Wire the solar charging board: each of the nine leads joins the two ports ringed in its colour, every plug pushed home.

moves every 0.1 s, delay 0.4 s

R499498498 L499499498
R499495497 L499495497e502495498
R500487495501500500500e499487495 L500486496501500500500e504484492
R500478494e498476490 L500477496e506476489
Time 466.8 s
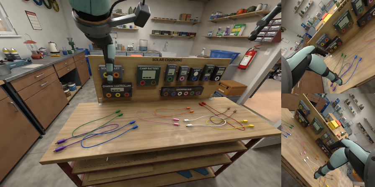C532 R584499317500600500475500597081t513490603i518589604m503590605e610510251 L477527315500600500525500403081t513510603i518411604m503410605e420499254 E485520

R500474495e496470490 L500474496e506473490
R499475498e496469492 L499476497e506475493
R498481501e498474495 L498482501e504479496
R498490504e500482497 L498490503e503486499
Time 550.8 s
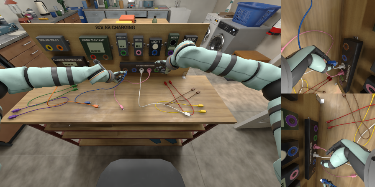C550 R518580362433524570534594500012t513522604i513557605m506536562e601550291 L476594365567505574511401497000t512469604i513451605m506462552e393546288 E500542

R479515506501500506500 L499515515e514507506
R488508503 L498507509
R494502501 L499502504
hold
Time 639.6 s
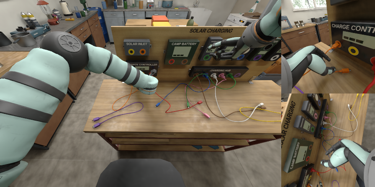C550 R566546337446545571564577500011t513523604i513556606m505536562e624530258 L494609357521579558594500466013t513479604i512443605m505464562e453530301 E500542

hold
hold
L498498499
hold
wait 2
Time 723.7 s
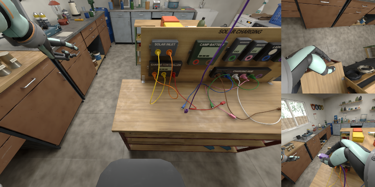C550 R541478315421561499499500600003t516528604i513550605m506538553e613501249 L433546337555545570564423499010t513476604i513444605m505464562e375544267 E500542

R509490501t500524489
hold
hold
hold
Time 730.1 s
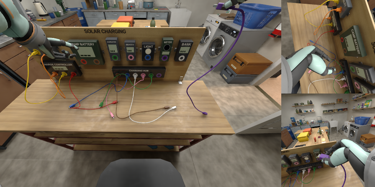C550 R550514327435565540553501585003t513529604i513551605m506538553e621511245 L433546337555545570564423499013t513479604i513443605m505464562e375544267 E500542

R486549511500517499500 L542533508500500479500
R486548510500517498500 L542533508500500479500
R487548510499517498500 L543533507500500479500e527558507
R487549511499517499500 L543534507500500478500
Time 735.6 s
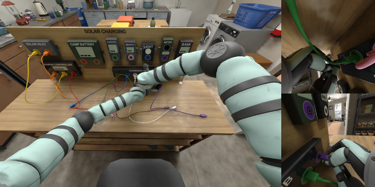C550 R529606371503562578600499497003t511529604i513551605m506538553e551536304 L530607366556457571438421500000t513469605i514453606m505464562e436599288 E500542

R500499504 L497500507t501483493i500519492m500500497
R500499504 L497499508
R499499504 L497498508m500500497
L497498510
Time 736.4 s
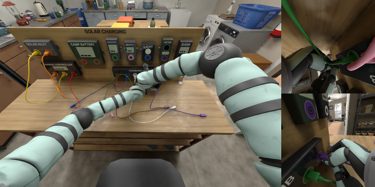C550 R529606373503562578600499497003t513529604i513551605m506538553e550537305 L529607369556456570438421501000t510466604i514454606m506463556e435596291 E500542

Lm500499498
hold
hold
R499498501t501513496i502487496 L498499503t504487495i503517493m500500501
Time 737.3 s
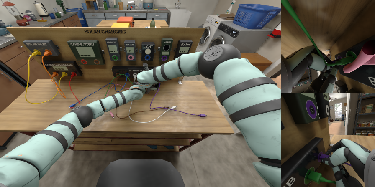C550 R529606373503562578600499497004t513528604i513551605m506538553e550538305 L529607369556457570438421501000t510466604i514454606m506463553e435594292 E500542

R498468477t500494500i500504499m500499503 L475502476t502507500i500496500m500500502
R499464469500501500500t499495500i500503500m500498504 L471497462501500501500i500500501m500500502
R504468463500504500500m500499507 L465485465501500507500t501501500i500502501
R510476462500510500500m500499506 L460475474501501514500t499498500m500500502e456494489
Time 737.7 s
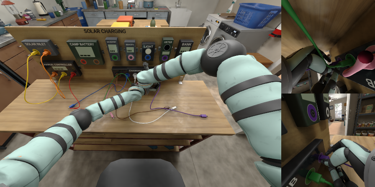C550 R529603370503562578600499497007t513526604i513554606m506538553e551535303 L526609367556457571439421501009t512476604i513445605m506463559e434597289 E500542

R517491465500519500500m500500502 L457469483500501519500t499497501
R523504469500526500500m500500502 L456466489500500520500
R527510470499530500500m500500502 L457464491501500520500t500498500
R529513469499531500500 L457463491501501520500e460446506
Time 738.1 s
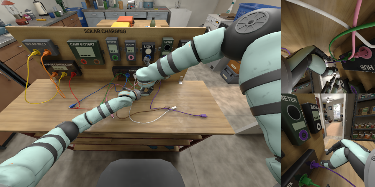C550 R530590358505561579600499494013t513521604i513557605m506536558e554521300 L512606355559461571445417500014t514481604i513443606m506464561e420605279 E500542

R529514469500531500500 L457462490500501521500e463443502
R529514469500530500500m500501501 L457462489500500521500
R529516470500530500500 L458463490500500521500
R529518471500531500500 L458463491500500521500
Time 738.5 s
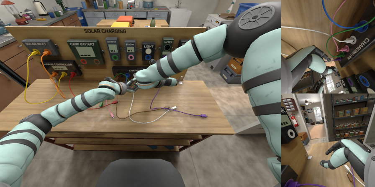C550 R541591344534562571590500457013t513521604i513557606m506536561e554518299 L493592349568480570472404500011t513478605i513444605m506464563e400590280 E500542

R529520472499530500500 L457463491500500520500
R529520473499530500500e529527504 L458462490500500520500
R528520473500530500500 L458462490500500521500
R528519474500529501500 L458462490500500521500
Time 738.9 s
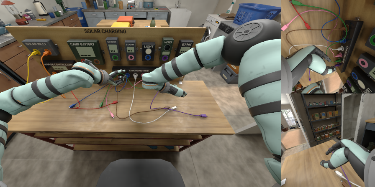C550 R554598330562561549562500422014t513521604i513557606m506536562e558525301 L474578345571502570503400500011t513477604i513444605m506464563e385566278 E500542

R524515479500525501500 L458462490500500521500
R518512484500520500500 L458463490500500520500
R511507489500512500500 L459464491500500520500
R506503493 L463467491500500518500
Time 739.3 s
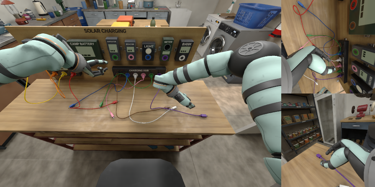C550 R567607318577561517522500402014t513521604i513557606m506537562e571535303 L455563341567523570533406500011t513477604i513444605m506464563e377545270 E500542

L477479494500500511500
R501499498
hold
hold
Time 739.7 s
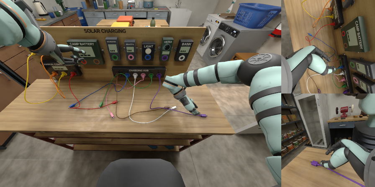C550 R574612311579562497497500400014t513521604i513557606m506537562e581542301 L437549337557542570559419500011t513477604i513444605m506464563e374533260 E500542

hold
hold
R516510499
R530521499500501500500
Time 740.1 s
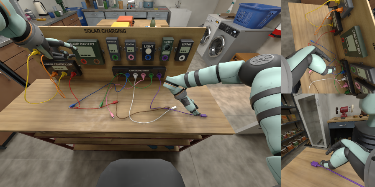C550 R574613311579562497497500400014t513521604i513557606m506537562e583542301 L433546336555545570564423500011t513477604i513444605m506464563e373530258 E500542

R531523499
R524520499
R515516498501500500500
R508513498
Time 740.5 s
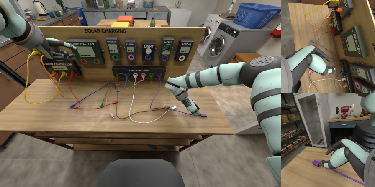C550 R581617311579562497496499400014t513521604i513557606m506537562e586545300 L433546336555545570564423500011t513477604i513444605m506464563e374530258 E500542

R504507499
hold
hold
hold
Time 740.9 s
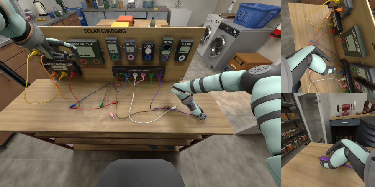C550 R588625311579562496496500400014t513521604i513557606m506537562e588550299 L433546336555545570564423500011t513477604i513444605m506464563e373530258 E500542

hold
Rt500500501
Rt500504500i500494500
hold
Rt499506500i500494500
Ri500493500
Rt500504500i501493500
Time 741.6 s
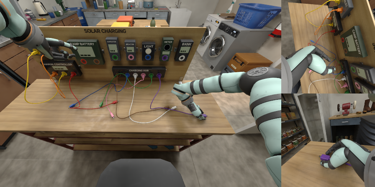C550 R588626311579562497496500400013t513521604i513557606m506537562e589551299 L433546336555545570564423500011t513477604i513444605m506464563e373530258 E500542

Rt500501499i501497499
Rt501511496i502488495m500500499
Rt502521492i504480490m500500497
Rt501517495i502485494
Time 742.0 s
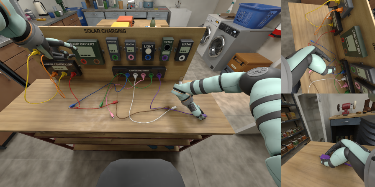C550 R588626311579562497496500400007t513525605i513552606m506537562e589551299 L433546336555545570564423500011t513477604i513444605m506464563e373530258 E500542

Rt500514496i502488496m500500497
R497495499t500513496i502490496m500500497
R491489499i502489496
R483483499t501512496m500500497
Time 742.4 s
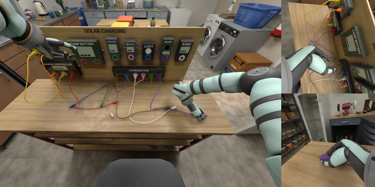C550 R588626311579562497496500400004t513526604i513549605m506537561e588551299 L433546336555545570564423500011t513477604i513444605m506464563e373530258 E500542

R476478500
R477471500
R484463500m500500498
R490458499t502515495i502486494m500500498
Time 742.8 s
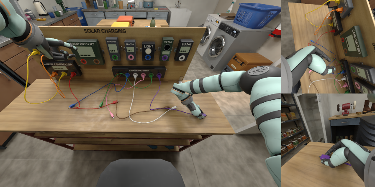C550 R586624311579562497496500400004t513526604i513550605m506537558e588549299 L433546336555545570564423500011t513477604i513444605m506464563e373530258 E500542

R494456499t502517494i503483493m500500498
R496466499t503520493i504481492m500501498e497477496
R499484499t503522491i504479490e499491498
Rt503521492i504480491e497499501
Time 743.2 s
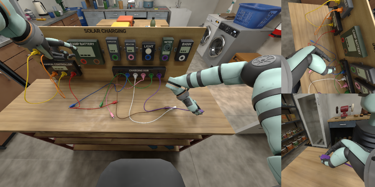C550 R577610311579562497496500400004t513526604i513550605m506537555e584537299 L433546336555545570564423500011t513477604i513444605m506464563e374530258 E500542

Rt501513496i502488496m500500499
Rt501511496i502489496
R500498499500499501500 Lt500501500i500499500
R492492505505491505500i502488496
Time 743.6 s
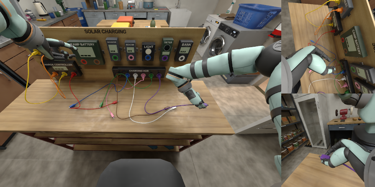C550 R575599312578562497496500400004t513527604i513550605m506538553e584531299 L433546336555545570564423500011t513477604i513444605m506464563e373530258 E500542

R484485513510482510500 L503498499
R480482516513478513500 L518502502500500497500
R479482517513477514500 L537506507500500494500
R480483518513476514500 L548508510500500493500
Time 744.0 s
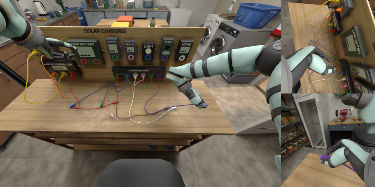C550 R574598312578563499498501400005t513526604i513550605m506538552e583529298 L433546336555545570564423500011t513477604i513444606m506464563e373530258 E500542

R482483518513476514500e512492491 L551509510500500492500
R482483518513477514500 L550509509500500492500
R481483518513477514500 L549508509501500492500
R481483518513477514500 L548508508501500492500
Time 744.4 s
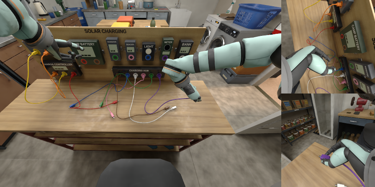C550 R565592321558573535529522407005t513527604i513550605m506538552e586522295 L444548339557542570560420500012t513478604i513443606m506464563e379532269 E500542

R481484518513477513500t502514496i503485495 L548508508500500491500
R481484518514476513500t502517494i503483493 L548508509500500491500
R482485519513476514500t502519493i503480491 L548509510500500492500
R482485520513477514500t502522492i503478490 L548509510501500492500
